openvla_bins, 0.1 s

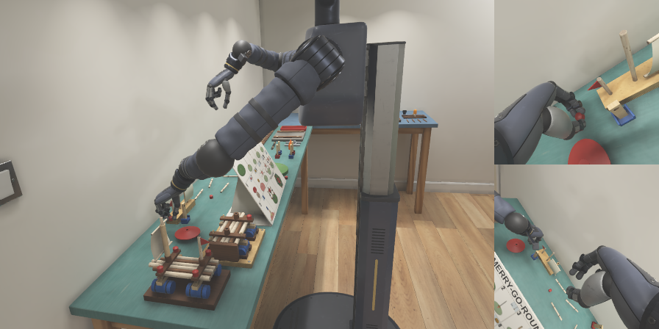R -103 -227 1277, 7 94 33, -98 14 -17, 20, tips 16 30 124, 24 64 126, 7 64 125, -10 40 66, -22 39 59. L -277 189 1204, 7 94 34, 98 0 -20, 8, tips 15 -35 125, 24 -57 126, 7 -59 125, -10 -40 60, -21 -40 54. Base. Camera 620, -7 -94 -33

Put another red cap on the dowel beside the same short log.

128 128 128 128 128 128 52 128 128 128 128 128 128 128 128 128 128 128 128 128 128 128 140 117 114 129 145 134 0 128 128 128 128 128 128 128 128 128 128 128 128 128 127 127 128 128 128
